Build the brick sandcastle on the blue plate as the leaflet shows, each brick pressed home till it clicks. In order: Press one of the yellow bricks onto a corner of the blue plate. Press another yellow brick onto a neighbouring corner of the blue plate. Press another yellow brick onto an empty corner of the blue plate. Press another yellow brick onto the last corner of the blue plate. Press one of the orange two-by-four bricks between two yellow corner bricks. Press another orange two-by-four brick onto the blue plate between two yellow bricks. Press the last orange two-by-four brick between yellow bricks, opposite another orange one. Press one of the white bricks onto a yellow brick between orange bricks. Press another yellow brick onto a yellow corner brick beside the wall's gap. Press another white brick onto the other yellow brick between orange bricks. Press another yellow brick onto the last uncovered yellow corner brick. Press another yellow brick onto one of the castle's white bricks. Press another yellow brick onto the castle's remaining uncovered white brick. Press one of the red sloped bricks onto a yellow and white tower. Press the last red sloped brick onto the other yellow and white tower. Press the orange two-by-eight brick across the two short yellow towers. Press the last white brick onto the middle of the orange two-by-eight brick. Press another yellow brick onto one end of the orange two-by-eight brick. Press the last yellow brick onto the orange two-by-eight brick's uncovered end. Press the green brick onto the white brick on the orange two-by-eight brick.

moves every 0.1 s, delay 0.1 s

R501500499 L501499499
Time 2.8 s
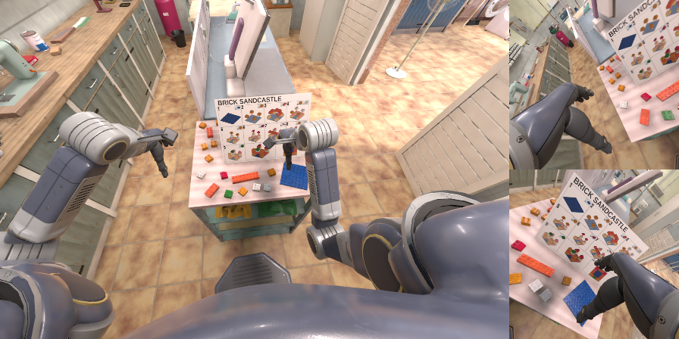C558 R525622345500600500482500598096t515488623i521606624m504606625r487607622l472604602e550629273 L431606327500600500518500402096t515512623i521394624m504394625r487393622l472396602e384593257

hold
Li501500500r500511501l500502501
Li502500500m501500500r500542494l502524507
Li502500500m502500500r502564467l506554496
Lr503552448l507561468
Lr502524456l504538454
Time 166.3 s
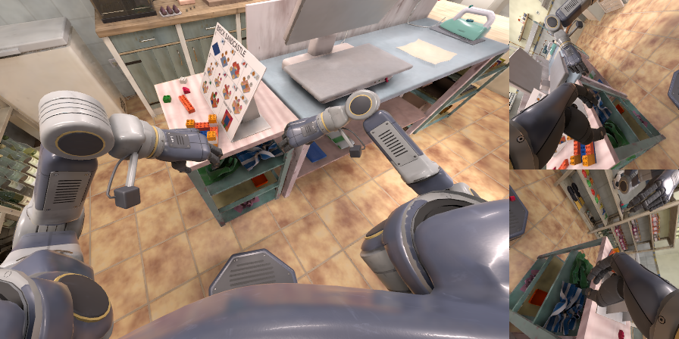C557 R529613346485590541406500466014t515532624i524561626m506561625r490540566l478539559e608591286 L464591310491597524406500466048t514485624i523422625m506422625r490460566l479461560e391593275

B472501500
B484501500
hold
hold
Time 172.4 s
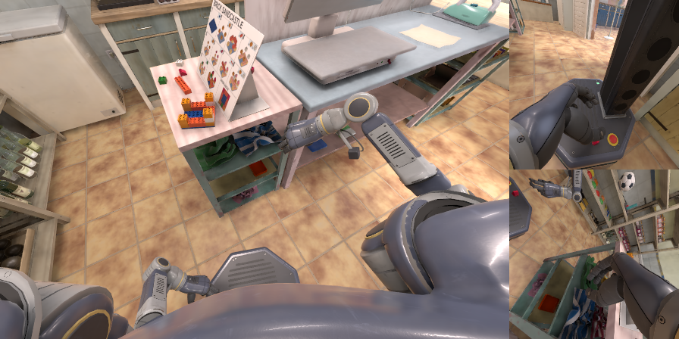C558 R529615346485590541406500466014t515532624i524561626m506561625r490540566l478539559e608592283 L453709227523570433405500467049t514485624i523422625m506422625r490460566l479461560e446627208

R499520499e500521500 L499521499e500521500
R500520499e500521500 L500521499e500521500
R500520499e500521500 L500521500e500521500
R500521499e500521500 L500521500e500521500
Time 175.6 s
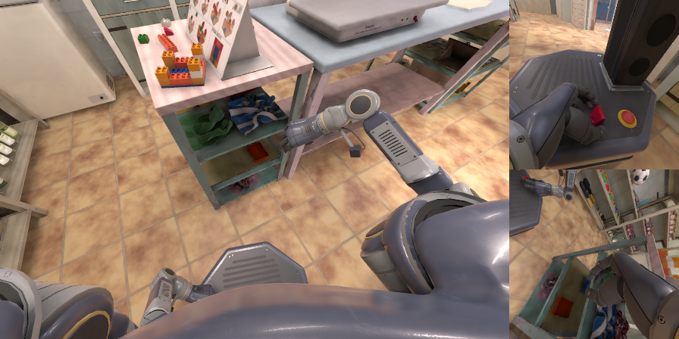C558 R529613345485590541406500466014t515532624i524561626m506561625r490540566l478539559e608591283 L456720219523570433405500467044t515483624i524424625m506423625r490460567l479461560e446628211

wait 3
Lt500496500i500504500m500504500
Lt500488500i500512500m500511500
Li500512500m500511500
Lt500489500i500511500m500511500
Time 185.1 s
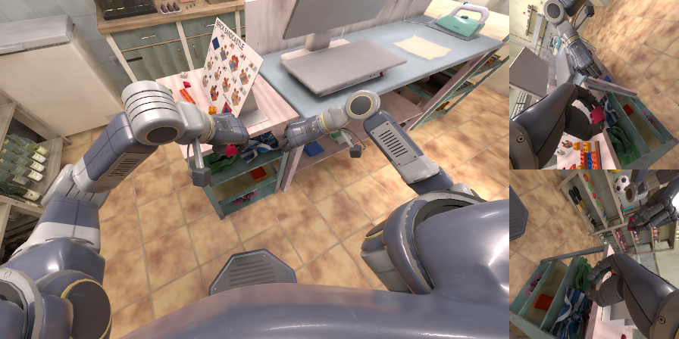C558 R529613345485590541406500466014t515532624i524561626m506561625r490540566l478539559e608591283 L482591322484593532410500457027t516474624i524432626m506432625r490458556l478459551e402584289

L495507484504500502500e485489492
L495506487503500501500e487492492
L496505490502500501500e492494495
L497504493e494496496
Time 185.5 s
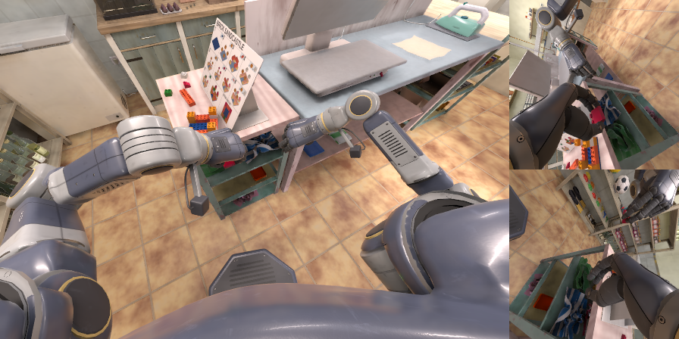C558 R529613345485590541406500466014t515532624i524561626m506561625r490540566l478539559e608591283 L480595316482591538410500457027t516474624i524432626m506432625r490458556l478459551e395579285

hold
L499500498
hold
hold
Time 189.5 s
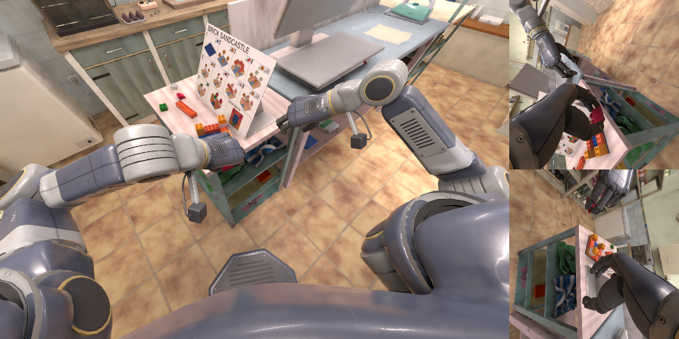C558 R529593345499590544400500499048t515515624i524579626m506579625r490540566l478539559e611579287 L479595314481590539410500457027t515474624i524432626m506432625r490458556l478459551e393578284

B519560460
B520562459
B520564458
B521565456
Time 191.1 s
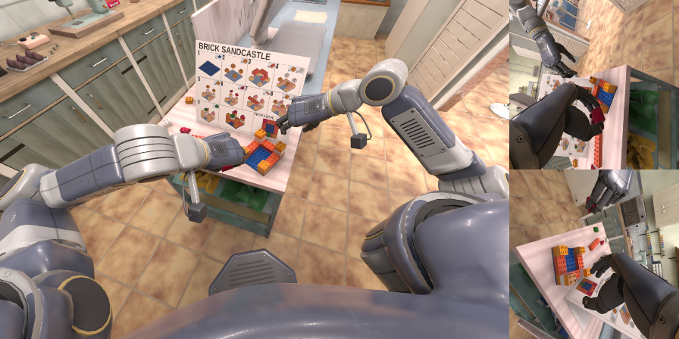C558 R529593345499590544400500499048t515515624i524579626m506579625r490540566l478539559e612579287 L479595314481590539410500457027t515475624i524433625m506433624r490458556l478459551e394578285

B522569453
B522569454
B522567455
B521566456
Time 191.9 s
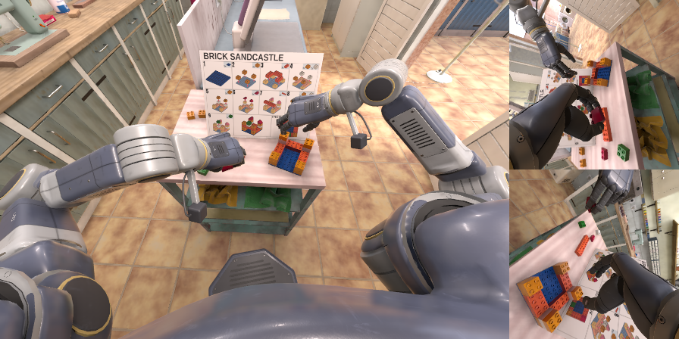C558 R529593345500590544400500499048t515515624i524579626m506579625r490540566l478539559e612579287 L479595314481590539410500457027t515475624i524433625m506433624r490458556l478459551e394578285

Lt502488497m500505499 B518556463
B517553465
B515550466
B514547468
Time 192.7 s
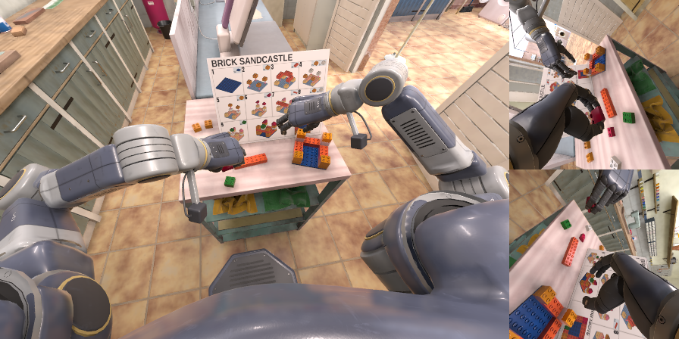C558 R529593345500590544400500499048t515515624i524579626m506579625r490540566l478539559e612579287 L479595314481590539410500457027t516475624i524433625m507433625r490458556l478459551e394578285

B509531479
B508528481
B507524484
B506520487
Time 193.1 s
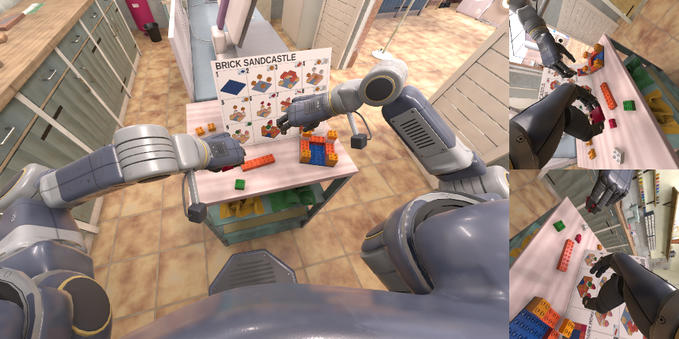C558 R529593345500590544400500499048t515515624i524579626m506579625r490540566l478539559e612579286 L479595314481590539410500457027t516475624i524433625m507433625r490458556l478459551e394578284

B505516489
B504513491
B502509494
B501504497
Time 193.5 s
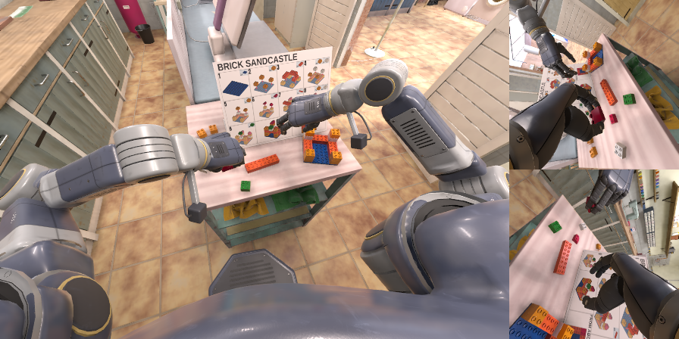C558 R529593345500590544400500499048t515515624i524579626m506579625r490540566l478539559e612579286 L479595314481590539410500457027t516475624i524433625m507433625r490458556l478459551e394578284

hold
hold
hold
hold
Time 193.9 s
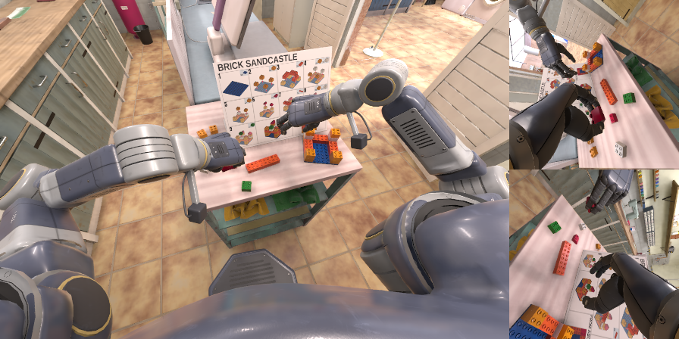C558 R529593345500590544400500499048t515515624i524579626m506579625r490540566l478539559e612579286 L479595314481590539410500457027t516475624i524433625m507433625r490458556l478459551e394578284

hold
R498499505 L506501501501500500500
R497499513 L515503503502501500500
R496500524 L527504508504502501500
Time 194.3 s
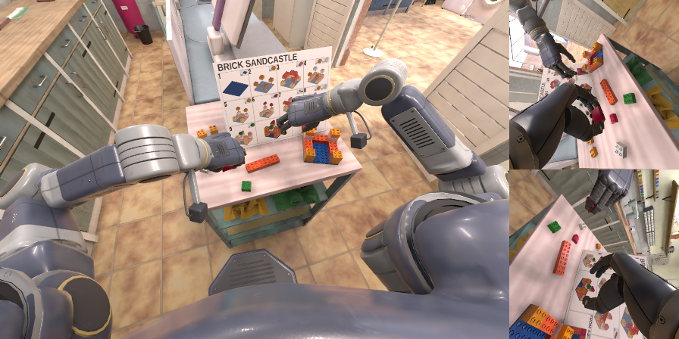C558 R529593346500590544400500499048t515515624i524579626m506579625r490540566l478539559e612579287 L480596315481590539410500457027t516475624i524433625m507433625r490458556l478459551e395578285

R495500532 L538505512506503501500
R494499533e488492522 L545506514507503501500
R494499528e490492518 L547507514508503502500
R496499518 L547508513508503502500
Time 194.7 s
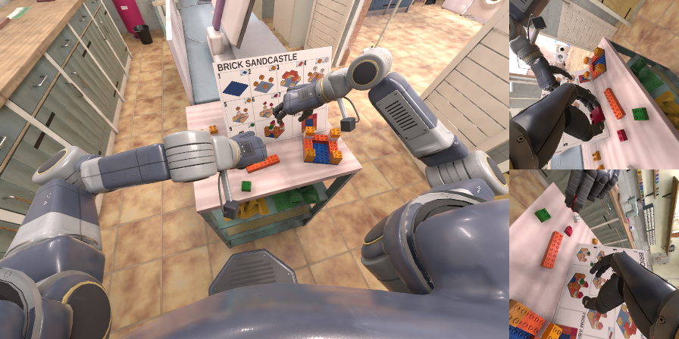C558 R527593359500590543400500499048t515515624i524579626m506579625r490540566l478539559e607577295 L495598320481587546408501460027t516475624i524433625m507433625r490458556l478459551e408577296

R498499510 L547509513508503501500e542498517
L547513513507503501500e540497514
R499499500 L546516514507504501500
L542522513508503502500
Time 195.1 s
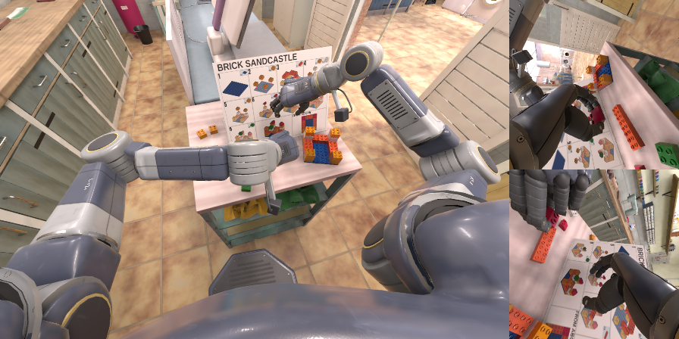C558 R525593365500590544400500499048t515515624i524579626m506579625r490540566l478539559e604576299 L516602327481580556407502464027t516475624i524433625m507433625r490458556l478459551e426575304

L537529512508503502500
L529537508507503501500
L519542505507503501500e515518495
L509540502505503501500
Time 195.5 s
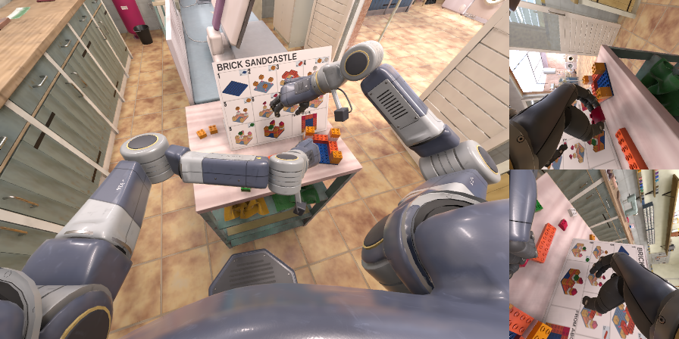C558 R525593365500590544400500499048t515515624i524579626m506579625r490540566l478539559e604575299 L533614333481573565405503469027t516475624i524433625m507433625r490458556l478459551e441579305

L502533500
L499523499501501500500
L499514499
L499506499
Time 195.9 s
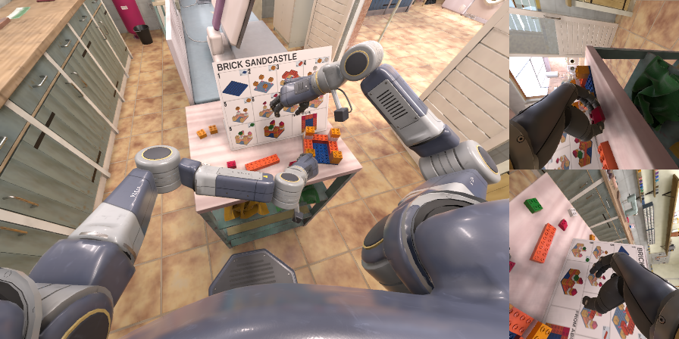C558 R525593365500590544400500499048t515515624i524579626m506579625r490540566l478539559e604575299 L535628334481570569404503472027t516475624i524433625m507433625r490458556l478459551e443586303

hold
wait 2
R499499499
hold
R498498499
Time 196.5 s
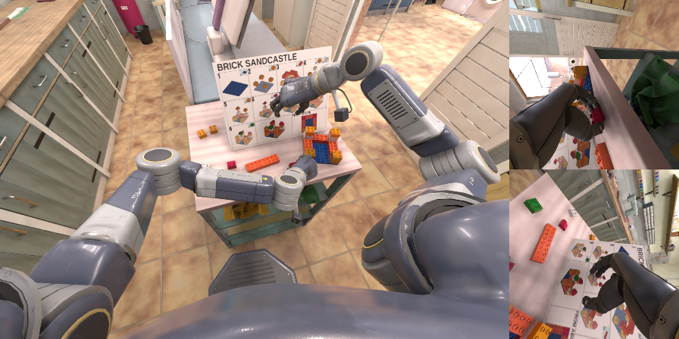C558 R525593365499590544400500499048t515515624i524579626m506579625r490540566l478539559e604576299 L536630334482569570404503472027t516475624i524434625m507433625r490458556l478459551e442587303

hold
hold
hold
R493502496498499500500 L499500499500500500500t500494499i500503500m500502499
R484505492496498499500 L499499499t500499500i500500501m500501500
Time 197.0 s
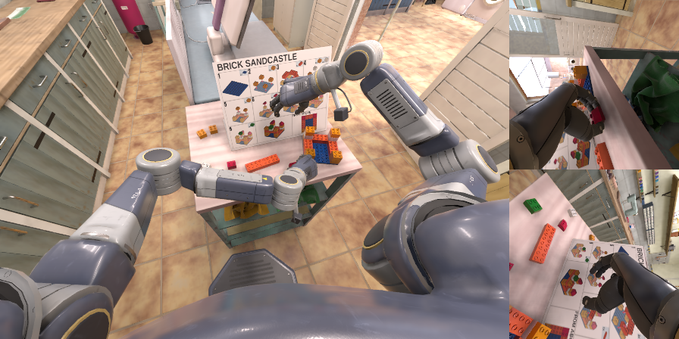C558 R525593365500590544400500499048t515515624i524579626m506579625r490540566l478539559e604575299 L536630334482569570404503472027t516475624i524434625m507433625r490458556l478459551e442587303

R472511486494497498500 Lt500501500i500498500m500498500
R463517480491495498500e483498518 L499499499t500502500i500497500m500497500
R458522477489494498500e479500520 Lt500503500i500495500m500496500
R457524478489494498500e475504521 L499497499t500506500i500492500m500493500r500501502l500501501
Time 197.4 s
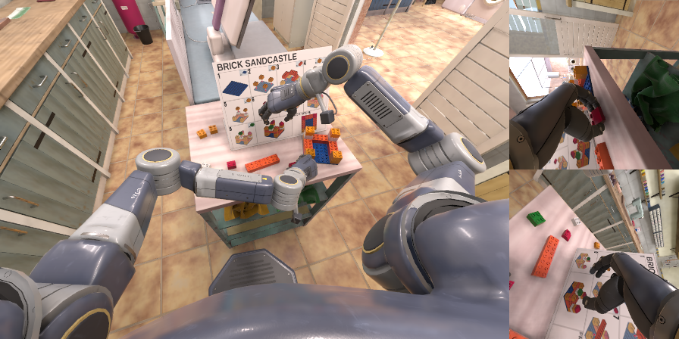C558 R514598359500594535400502494048t515515624i524579626m506579625r490540566l478539559e599575305 L535630334482570570404503472031t515478624i524432625m507431625r490458556l478459551e442587303

R456526478489495499500e472507520 L499491499t500504500r501503503l500501504
R457526478489495499500 L499483498r500501506l500501503
R457526477488494499500 L497475492494500498500r500501504l501501505
R458524477489494499500 L495472485488500497500t500503500i500497500m500497500r500500503e493487505
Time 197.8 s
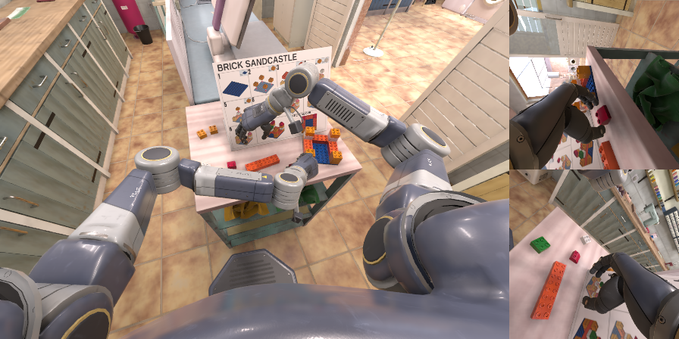C558 R496610349500598519401503485048t515515624i524579626m506579625r490540566l478539559e588578313 L535626334482570570404503472043t515482624i524424625m507425625r490460560l478460554e442585303

R462519480490495500500 L492475477484500496500r500500502l500500503e490488504
R468514484492497500500 L491482470482500496500r500500502l500500502e488496501
R478508488495498500500 L490488466482500496500r500500502e487501499
R487504492497498500500 L490492465482500496500r500500502
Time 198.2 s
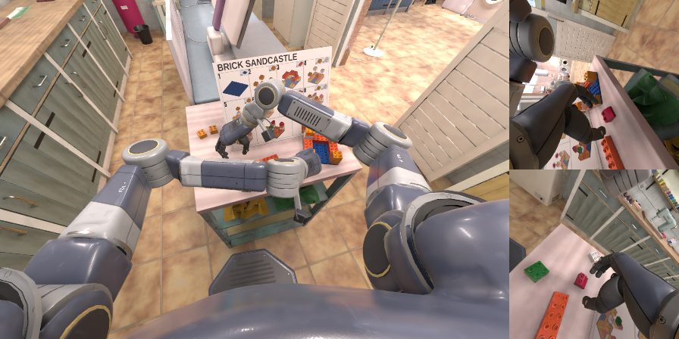C558 R480619340500600503402501478048t515515624i524579626m506579625r490540566l478539559e574581319 L533617324487584553404503471048t515485624i524422625m507422625r490460563l478460558e439581304

R494501496 L491494465482500495500r500500502l501500501
L490496465481501495500
L490497465481501496500
L490497466483500496500e489511493
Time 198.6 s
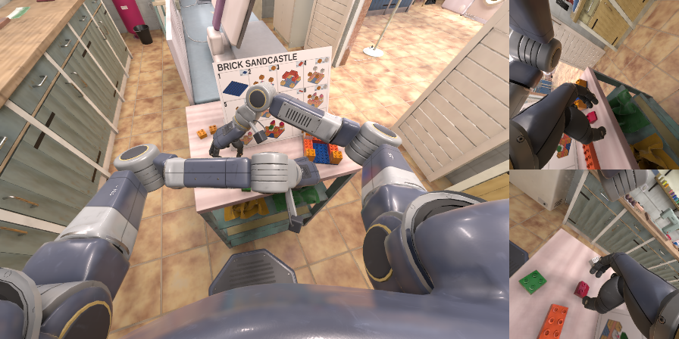C558 R476620338500600500403500476048t515515624i524579626m506579625r490540566l478539559e571582320 L529614308494596528404502472048t515485624i524422625m507422625r490460566l479460559e433585302

L492497470485500497500e490507495
L493497476487500497500e492508494
R500500499 L495498483491500498500
L497499489495500499500
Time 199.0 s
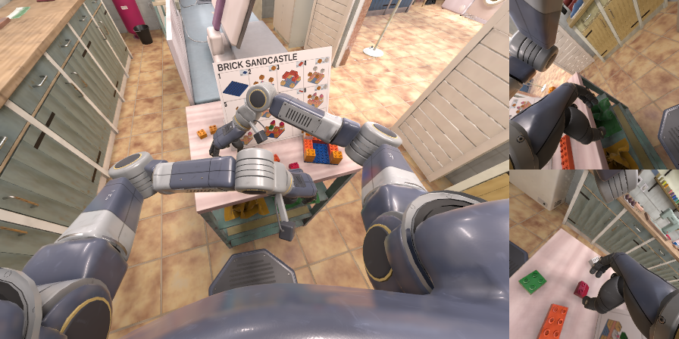C558 R476620338500600500403500476048t515515624i524579626m506579625r490540566l478539559e571582320 L526613294499600505404501472048t515485624i524422625m507422625r490460566l479460559e429589300

hold
hold
hold
hold
R500509499
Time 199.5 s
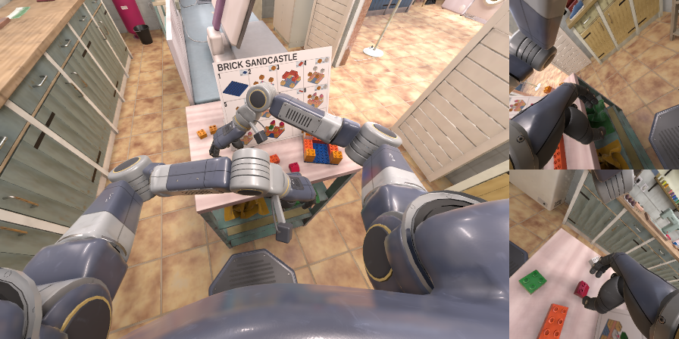C558 R476620338500600500403500476048t515515624i524579626m506579625r490540566l478539559e571582320 L525613292500600500404500471048t515485624i524422625m507422625r490460566l479460559e429590299

R501519499500501500500t500503500i500497500m500497500
R502522499t500506500m500498500r500500499e502508496
R501520499t500504500i500496500m500497500r501500500
R500514499t500511500i500489500m500490500r501500500
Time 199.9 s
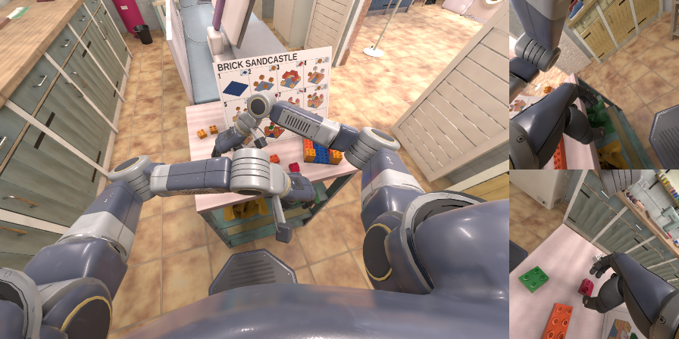C558 R477626338500600500403500477044t515518624i524577626m506577625r490540566l478539559e572585318 L525613292500600501404500472048t515485624i524422625m507422625r490460566l479460559e429590299

R500509499t500511500i500487500m500488500r500500501
Rt500511500i500488500m500488500
R500501499t500500499i499497499m500500499
Rt501506498i499496498m500498498r500500499
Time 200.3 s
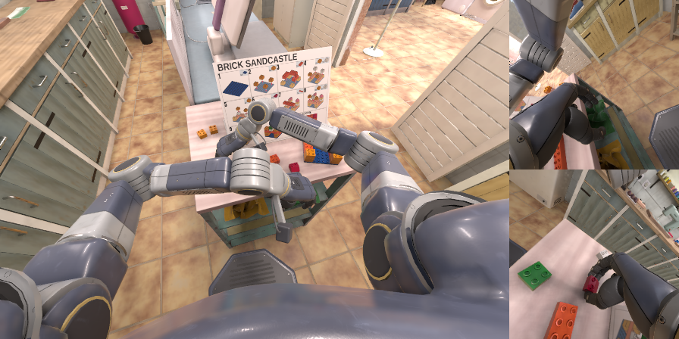C558 R477631338500600500403500477028t515525625i525568627m506568626r490540566l479539559e572587317 L525613292500600501404500472048t515485624i524422625m507422625r490460566l479460559e429590299

Rt501513496i499494497m500496497r500500497l501501498
Rt502516496i499492498m500494498
R500499499r500500497l501501497
R500492499r500500497
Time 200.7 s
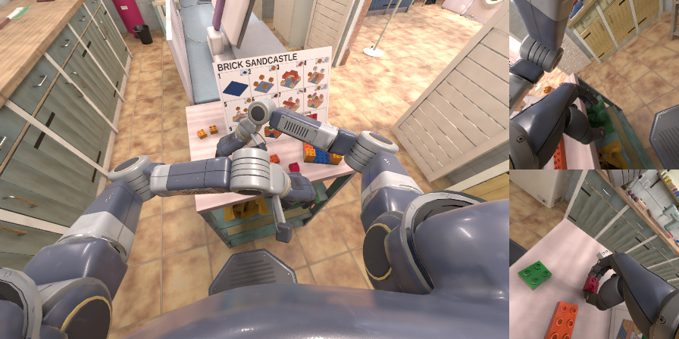C558 R477631338500600500403500477027t515526624i524567625m506568625r490540564l479539558e572587317 L525613292500600501404500472048t515485624i524422625m507422625r490460566l479460559e429590299

R500484499500501500500r500500497l500500498
R505476500500507500500r500500497l500500498
R513472503500514500500
R521473505500517500500r500500497l500501498e524487495
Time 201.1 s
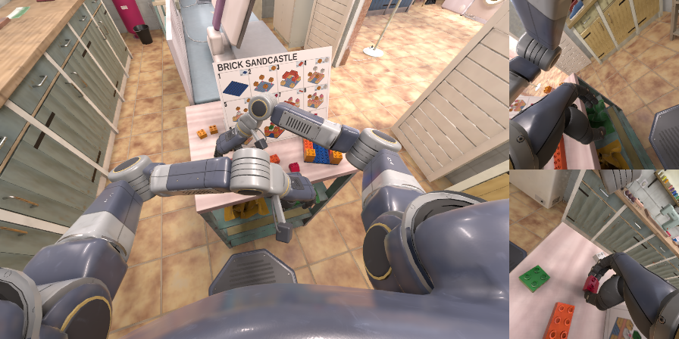C558 R478625338500600500402500481027t515526624i524567626m506568625r490540561l479540555e573585318 L525613292500600501404500471048t515485624i524422625m507422625r490460566l479460559e429590299

R527477507500518500500
R531481508500519500500r500501497l500501498
R533484509500519500500
R534487509500519500500e526494484
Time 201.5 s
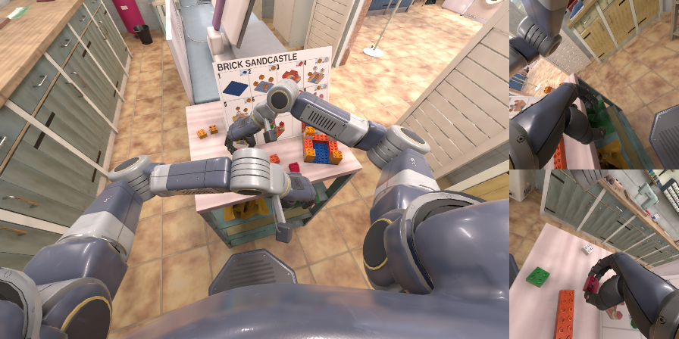C558 R489615342500600500400500509027t515526624i524567626m506568625r490540558l479541553e585580314 L525613292500600501404500472048t515485624i524422625m507422625r490460566l479460559e429590299

R534488509500518500500r499501499l500501498e524493484
R534489509500518499500e522494484
R534491509500519499500e521496483
R534492510500519500500r500502499e520496482
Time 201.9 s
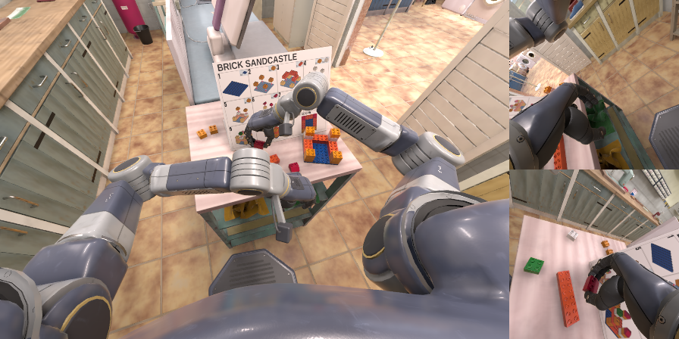C558 R504610346500600500407500536027t515526624i524567626m506568625r490542556l478542551e596578306 L525613292500600501404500472048t515485624i524422625m507422625r490460566l479460559e428590299

R534492510500518500500e518496482
R535492510500518500500e516496482
R535493509500518500500e515497482
R535495509500518499500e514497483
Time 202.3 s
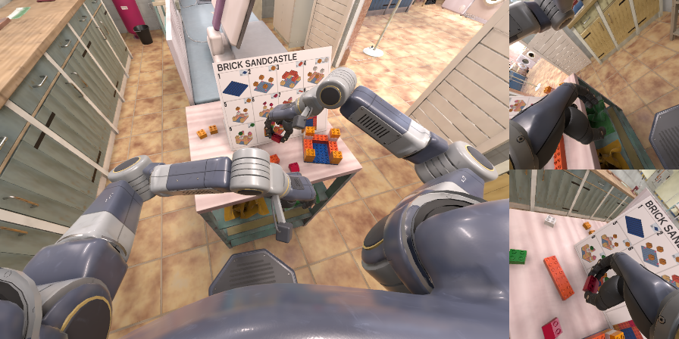C558 R519606351500600500421500561027t515526624i524567626m506568625r490543556l478542550e605577298 L525613292500600501404500472048t515485624i524422625m507422625r490460566l479460559e428590299

R534495509500519499500e512497484
R534495510500519500500e510497485
R535496510500518500500e510497485
R536497510500518499500
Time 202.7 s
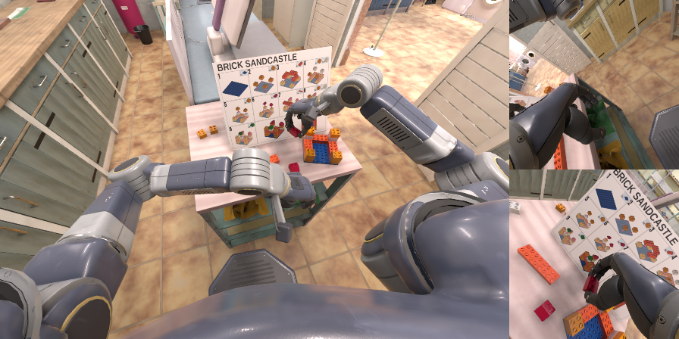C558 R535604356500600500441500581027t515526624i524567626m506568625r490543556l478542550e610576290 L525613292500600501404500472048t515485624i524422625m507422625r490460566l479460559e428590299

R536497510500519499500
R535497510500519500500
R534498510500518500500
R535500509500518499500e505496491
